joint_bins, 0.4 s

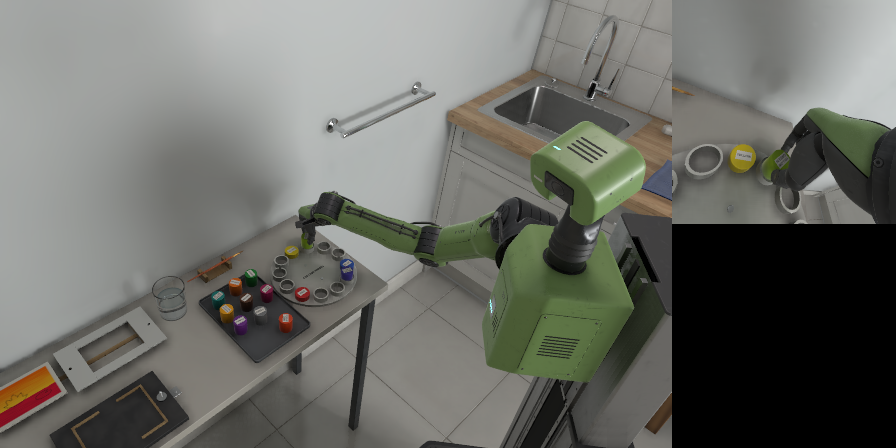R joints 22 35 83 -83 54, 549 -496 62, 3 -6 -100, 48 -87 7, 17, tips 15 25 124, 15 68 125, 6 45 62, -10 43 56. Torso joints 696. Base. Camera 376 678 1117, 6 -76 -65, -99 -11 4

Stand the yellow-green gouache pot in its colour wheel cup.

126 127 123 137 126 4 128 128 128 128 128 128 128 128 128 128 128 128 128 128 128 128
